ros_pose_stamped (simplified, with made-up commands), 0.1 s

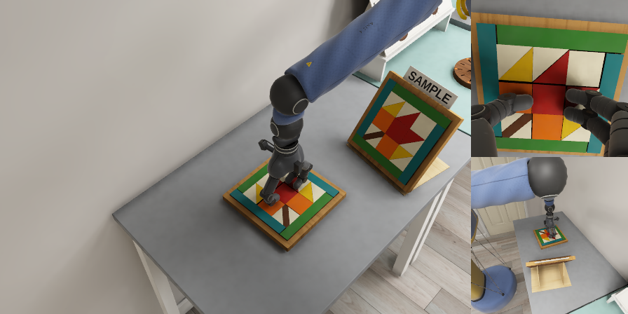R 718 -130 29, 0 0 -100, 2 -100 0, 48, tips 0 -37 161, 15 34 161, -15 34 160. Base. Camera 203 460 1045, 52 -43 -74, -68 -73 -6
pose: {position: {x: 0.7181, y: -0.1296, z: 0.0294}, orientation: {x: 1.000, y: 0.009, z: 0.002, w: 0.002}}
gripper: {position: 0.0482}
thumb: {thumb_x: 0.0000, thumb_y: -0.0367, thumb_z: 0.1610}
index: {index_x: 0.0152, index_y: 0.0340, index_z: 0.1607}
middle: {middle_x: -0.0152, middle_y: 0.0339, middle_z: 0.1602}
base: {forward: 0.0000, left: 0.0000, turn_left: 0.000}

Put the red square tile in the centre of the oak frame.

pose: {position: {x: 0.7181, y: -0.1296, z: 0.0292}, orientation: {x: 1.000, y: 0.009, z: 0.002, w: 0.002}}
gripper: {position: 0.0507}
thumb: {thumb_x: 0.0000, thumb_y: -0.0376, thumb_z: 0.1608}
index: {index_x: 0.0152, index_y: 0.0355, index_z: 0.1617}
middle: {middle_x: -0.0152, middle_y: 0.0350, middle_z: 0.1612}
